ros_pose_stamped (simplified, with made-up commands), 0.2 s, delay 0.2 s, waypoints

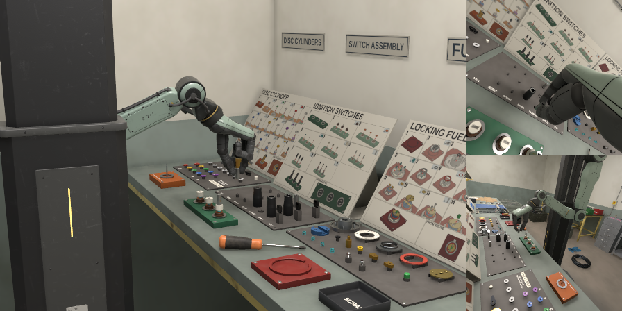R 69 -462 948, 1 -7 -100, 9 -99 7, 0, tips 19 42 148, 22 69 150, 8 54 76, -13 51 68. Base. Camera -1456 63 1347, 92 -31 -22, -32 -95 -1
pose: {position: {x: 0.0694, y: -0.4617, z: 0.9478}, orientation: {x: 0.998, y: 0.045, z: 0.001, w: 0.034}}
gripper: {position: 0.0000}
thumb: {thumb_x: 0.0195, thumb_y: 0.0423, thumb_z: 0.1483}
index: {index_x: 0.0215, index_y: 0.0694, index_z: 0.1498}
middle: {middle_x: 0.0084, middle_y: 0.0535, middle_z: 0.0764}
ring: {ring_x: -0.0133, ring_y: 0.0508, ring_z: 0.0676}
base: {forward: 0.0000, left: 0.0000, turn_left: 0.000}

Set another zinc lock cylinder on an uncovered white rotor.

pose: {position: {x: 0.0820, y: -0.3910, z: 0.9416}, orientation: {x: 0.999, y: 0.045, z: 0.001, w: 0.029}}
gripper: {position: 0.0005}
thumb: {thumb_x: 0.0203, thumb_y: 0.0512, thumb_z: 0.1449}
index: {index_x: 0.0226, index_y: 0.0600, index_z: 0.1468}
middle: {middle_x: 0.0084, middle_y: 0.0533, middle_z: 0.0764}
ring: {ring_x: -0.0133, ring_y: 0.0507, ring_z: 0.0677}
base: {forward: 0.0002, left: 0.0000, turn_left: 0.000}
